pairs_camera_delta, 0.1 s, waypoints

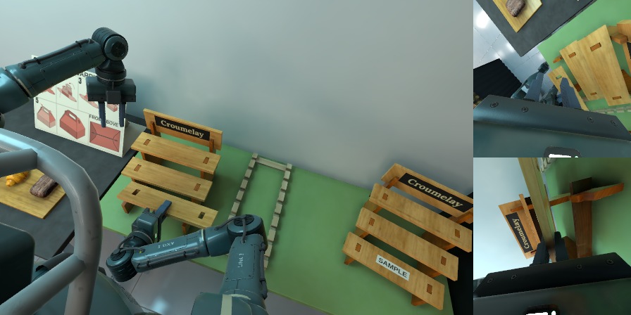R -212 150 779, 26 -49 83, -19 82 54, 12. L -345 -99 713, -25 79 56, 86 -9 50, 34. Base. Camera 859, 9 -62 -78

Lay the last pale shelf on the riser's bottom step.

R: position x=-27 y=+10 z=+16 rotation rx=+7.5 ry=+2.0 rz=-1.3 grip=-12 | L: position x=-1 y=-1 z=+0 rotation rx=-0.2 ry=-0.1 rz=-0.5 | base forward=+0 left=+0 turn_left=+0.0
